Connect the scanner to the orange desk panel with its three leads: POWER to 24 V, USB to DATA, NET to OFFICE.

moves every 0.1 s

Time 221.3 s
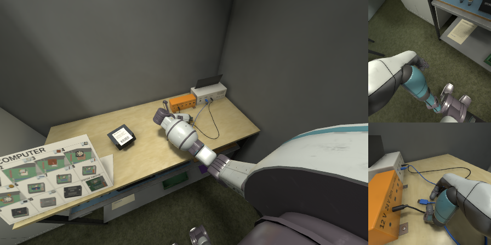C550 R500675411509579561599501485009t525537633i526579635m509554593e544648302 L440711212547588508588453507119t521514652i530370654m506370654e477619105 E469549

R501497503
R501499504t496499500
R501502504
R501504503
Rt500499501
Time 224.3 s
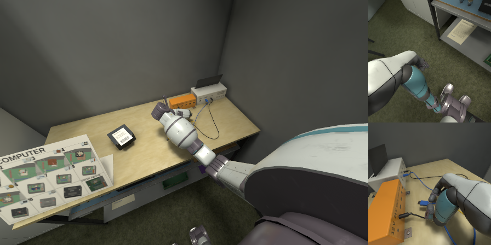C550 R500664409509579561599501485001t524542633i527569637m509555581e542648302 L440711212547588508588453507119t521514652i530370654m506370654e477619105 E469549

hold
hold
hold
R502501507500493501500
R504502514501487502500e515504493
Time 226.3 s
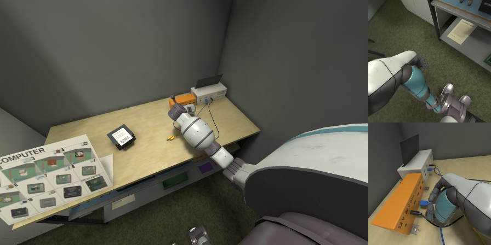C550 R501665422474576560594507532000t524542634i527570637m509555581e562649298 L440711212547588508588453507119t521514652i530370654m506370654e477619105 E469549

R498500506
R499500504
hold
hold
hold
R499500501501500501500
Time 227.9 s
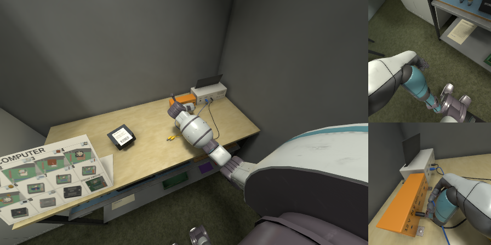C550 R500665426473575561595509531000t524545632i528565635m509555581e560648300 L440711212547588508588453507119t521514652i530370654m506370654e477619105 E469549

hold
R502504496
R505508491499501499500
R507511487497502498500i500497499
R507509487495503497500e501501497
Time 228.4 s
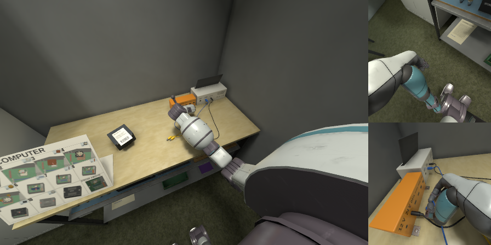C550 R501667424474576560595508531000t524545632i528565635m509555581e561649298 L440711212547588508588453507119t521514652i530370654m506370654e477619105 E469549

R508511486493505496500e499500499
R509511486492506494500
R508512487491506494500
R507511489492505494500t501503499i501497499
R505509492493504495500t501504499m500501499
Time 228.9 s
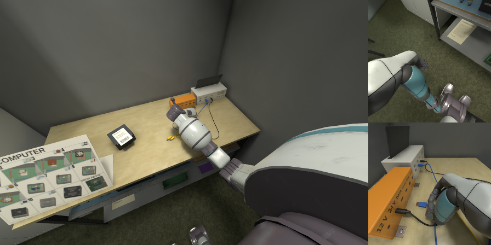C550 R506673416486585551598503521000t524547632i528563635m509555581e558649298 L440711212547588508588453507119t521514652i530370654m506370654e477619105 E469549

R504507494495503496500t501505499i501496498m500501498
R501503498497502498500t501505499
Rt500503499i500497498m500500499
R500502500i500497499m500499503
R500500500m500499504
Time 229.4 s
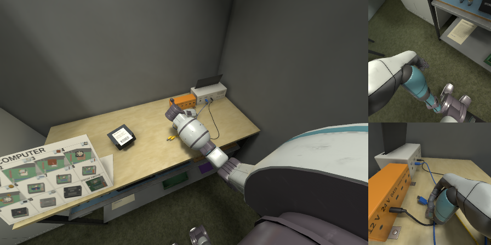C550 R507675415491588547598500518000t525548632i528563635m509555580e556649299 L440711212547588508588453507119t521514652i530370654m506370654e477619105 E469549

Rm500499504
hold
Rt500504499i501496498
Ri501496497m500501499
Rt501505498i501495497
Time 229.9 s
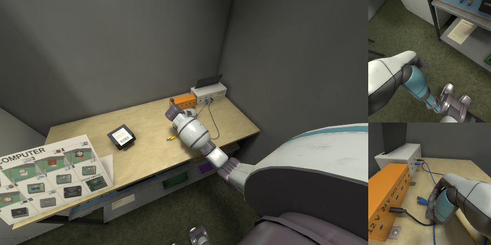C550 R507675415491588547598500518000t524548633i528563635m509554584e556649299 L440711212547588508588453507119t521514652i530370654m506370654e477619105 E469549

Rt501506498m500501498
R500499500t501505498m500500499
R500495500t500502499i500501499m500499503
R500492501500503500500t500501500i499504500m500500507
R498492501499509500500t500496501i499509501
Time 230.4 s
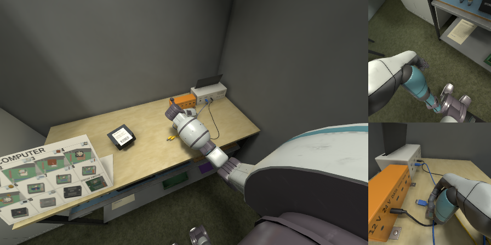C550 R507673415492588548599500517000t524548632i528565635m509555585e556649299 L440711212547588508588453507119t521514652i530370654m506370654e477619105 E469549

R495496501498513500500t500492501i498511501m500501505
R493497501497515500500t500489501i498512500
R494497501497516499500m499500503
R495497501497517499500t500495500m499499503
R496498501498514499500
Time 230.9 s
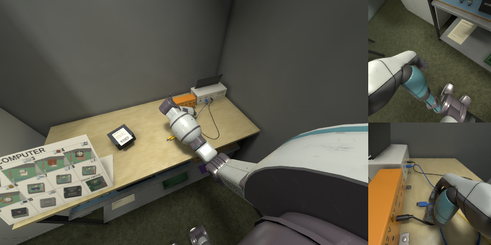C550 R505671415503589545600501491009t524537633i526579635m508555592e541646304 L440711212547588508588453507119t521514652i530370654m506370654e478619105 E469549

Rm500499501
hold
hold
hold
R502499500500493500500t500502500i500499500e514502499
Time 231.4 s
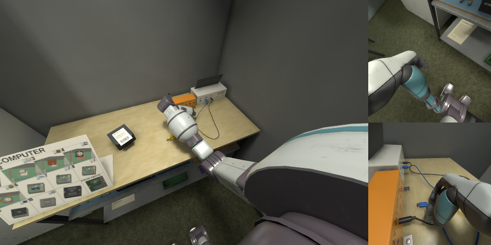C550 R505671415507590544599500485010t524536633i526580635m508554593e537645306 L440711212547588508588453507119t521514652i530370654m506370654e477619105 E469549

R504497499500486500500t500502499i500498499
R506496498500482500500t500502500i500499500
R506495498500482501500t500502499i500498499
R505497498500482501500t501504499i501496499m500500497
R505498499500483500500t501506498i501494498m500499496e533502494
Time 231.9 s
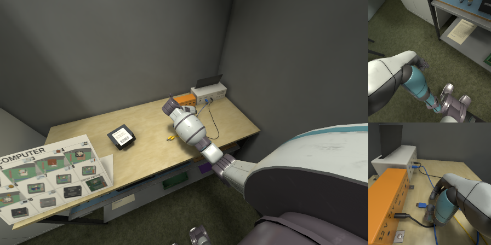C550 R507669415494590543599500512006t524540632i526577634m508554592e551648302 L440711212547588508588453507119t521514652i530370654m506370654e477619105 E469549

R503507502500487500500t500499501i500501501m500500501
R501516506500491500500
R499520507
R498516506
R498509504
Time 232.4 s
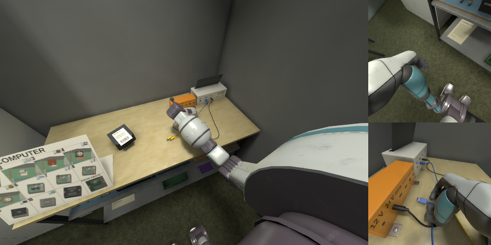C550 R507675417489590542597500526006t524539633i526578635m508554593e557648301 L440711212547588508588453507119t521514652i530370654m506370654e477619105 E469549

R500504501
Rt500498501
R501504501500500500500
Rt499498501
hold
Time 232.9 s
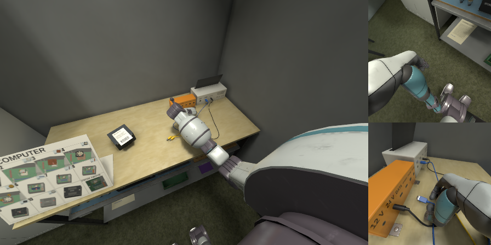C550 R507675417488590542596500526006t525539632i527578635m508554593e557648301 L440711212547588508588453507119t521514652i530370654m506370654e477619105 E469549

R500501502500502500500t499498502
R499496503500506500500i499501500
R498496505500510500500t499498502
R498500506500511499500
R498504504500509499500t500500499
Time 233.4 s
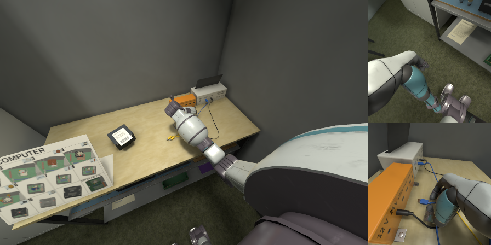C550 R506675418493590543599501516009t524537634i526579635m508554593e551647303 L440711212547588508588453507119t521514652i530370654m506370654e477619105 E469549

Rt500501499
hold
hold
Rt500503500i500497500
Rt500504500i500495500
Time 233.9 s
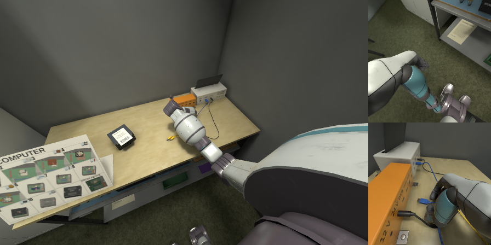C550 R506675419495590544599500512007t524539633i526578635m508554593e549647303 L440711212547588508588453507119t521514652i530370654m506370654e477619105 E469549

hold
Rt500503500i501495500
Rt500503500i501495500
Ri501495500
Rt500503500i501495500
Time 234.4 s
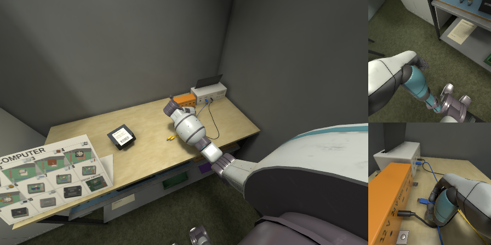C550 R506675419495590544599500512000t524543633i527571635m508554593e549647303 L440711212547588508588453507119t521514652i530370654m506370654e477619105 E469549

Rt500503500i500495500
Rt500499500i500495500
Ri500495499
Rt499500500i500499500
Rt500503500i501498499m500500499
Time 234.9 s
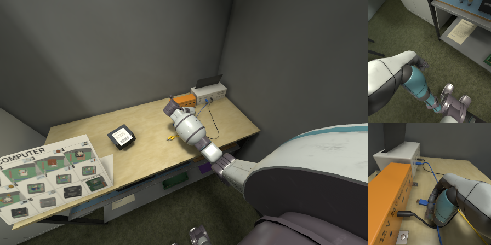C550 R506675419495590544599500512000t525544633i528564635m508554593e549647303 L440711212547588508588453507119t521514652i530370654m506370654e477619105 E469549

Rt500505499m500499496
hold
Ri500497498m500500496
Rm500500496
Rt500504498i500496498m500500496
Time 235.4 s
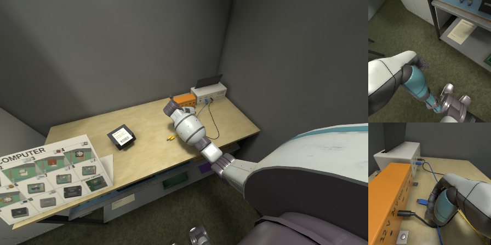C550 R506675419495590544599500512000t525545633i528565636m508554588e549647303 L440711212547588508588453507119t521514652i530370654m506370654e477619105 E469549

Rt500505498m500500496
Rt500506498i501495497m500500496
Ri501494497m500500496
Rt500507497i501493496m500500496
Rt501508497m500501497
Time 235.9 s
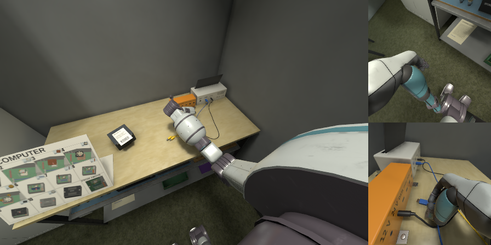C550 R506675419495590544599500512000t524545633i528565636m508554581e549647303 L440711212547588508588453507119t521514652i530370654m506370654e477619105 E469549

R500498500
R500495500m500502498e502498504
R499490500t500507497i501494496
R498487500t500504498i501495497
R498491499i501496498m500500501
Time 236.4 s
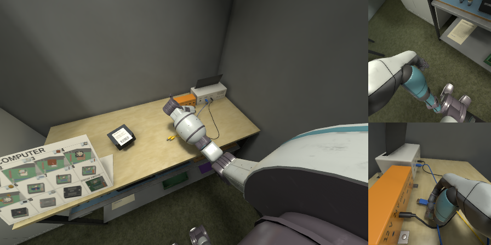C550 R506672419495590544599500512000t524546634i528565636m508556579e550646304 L440711212547588508588453507119t521514652i530370654m506370654e477619105 E469549

Rm500500502
hold
Rm500499502
hold
R498495502499497501500
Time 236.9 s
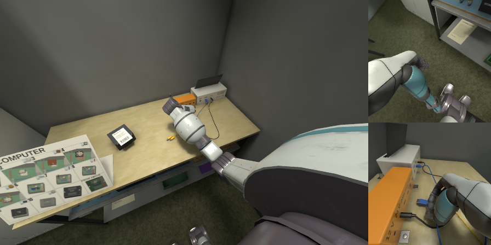C550 R506671419495590544599500512000t524546634i528566636m508555581e549646305 L440711212547588508588453507119t521514652i530370654m506370654e477619105 E469549

R495487505498490501500
R493482508497485501500
R492487509497485501500
R493493507498489501500
hold
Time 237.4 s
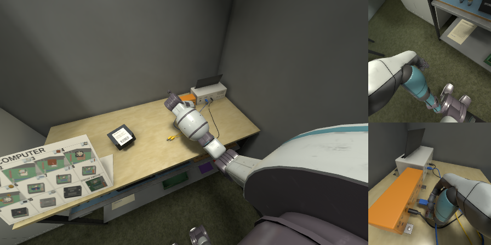C550 R502665422485591538595502532000t524546634i528565636m508555581e553645307 L440711212547588508588453507119t521514652i530370654m506370654e477619105 E469549

R498499501
R499501500500500501500
R500500500
hold
hold
hold
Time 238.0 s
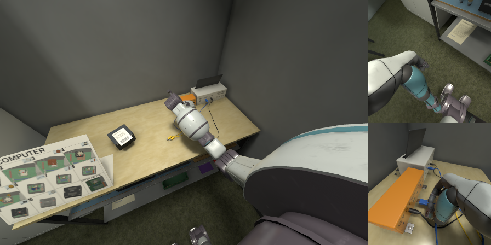C550 R502665422484591538595503532000t524546634i528565636m508555581e554645307 L440711212547588508588453507119t521514652i530370654m506370654e477619105 E469549

R500500502
R500500504
R499500505e500497505
R499500504e500497505
R499500502500500501500
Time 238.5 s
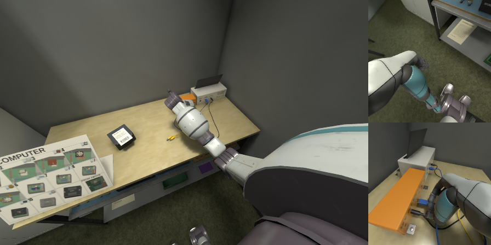C550 R501665424484591538595503532000t524546634i528565636m508555581e553644309 L440711212547588508588453507119t521514652i530370654m506370654e477619105 E469549

hold
R500500500
hold
hold
R498500500
R497500501500501500500
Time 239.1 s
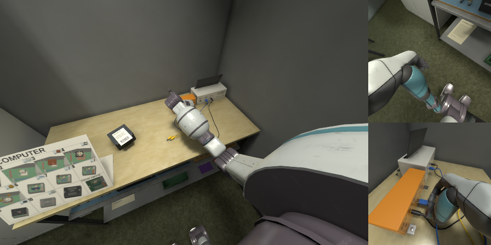C550 R501665424484591538595504532000t524546634i528566636m508555581e553644309 L440711212547588508588453507119t521514652i530370654m506370654e477619105 E469549

hold
R499500502
R500500503
R499499503
hold
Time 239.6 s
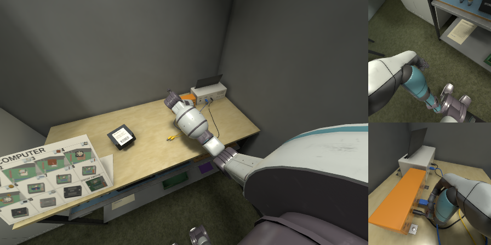C550 R500665425484591538595504531000t524546634i528566636m508555581e552643310 L440711212547588508588453507119t521514652i530370654m506370654e477619105 E469549

R499500502t501505498i501495497m500501499
Ri501494497
Rt501506497i501494496m500501498
Rt501507497i501493496
R500500501t501508496i501492495
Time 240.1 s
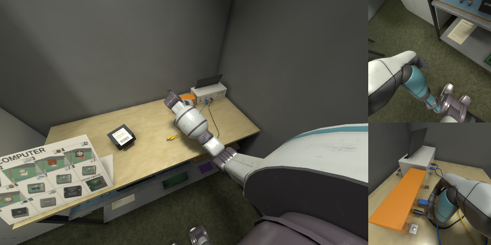C550 R500665425484591538595504531000t524546634i528566636m508556579e552643310 L440711212547588508588453507119t521514652i530370654m506370654e477619105 E469549

R501500500499500501500
R501500499
R501499499m500500499
R500500500t501507497i501493496
R500500502t501504498i501495497
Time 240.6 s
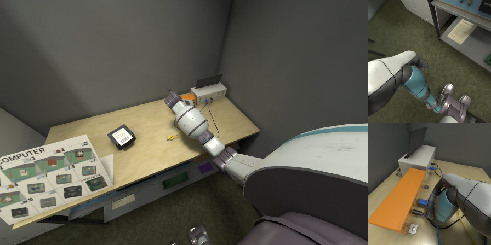C550 R501665424483591537595505531000t524546634i528566636m508556578e552644310 L440711212547588508588453507119t521514652i530370654m506370654e477619105 E469549

R499500502i501496497m500500501
R499500502m500500502
R499500502i501495497
R499500502t501505498
Rt501506498i501494497m500500499
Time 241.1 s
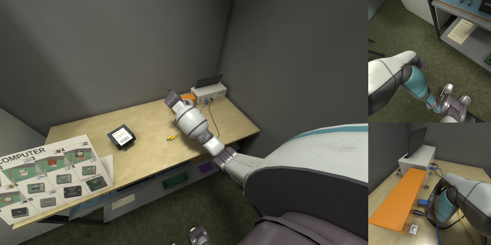C550 R500665425483591537595505531000t524546633i528566636m508556580e552643310 L440711212547588508588453507119t521514652i530370654m506370654e477619105 E469549

Rt501506497i501493496
Rt501507497
R499500502500500501500i502492496
R500500500
R500500499500500502500
R500500499500500504500
R500500500500500505500
